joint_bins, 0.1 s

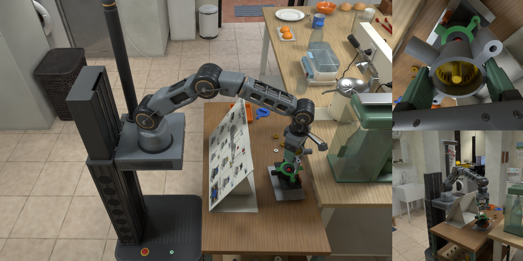R joints 16 45 63 0 71 22, 619 -157 1086, 1 0 -100, -62 -79 -1, 71. Torso joints 585. Base. Camera 301 -969 1964, -4 72 -69, 100 2 -4

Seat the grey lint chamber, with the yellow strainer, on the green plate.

128 129 128 128 127 128 166 128 128 128 128
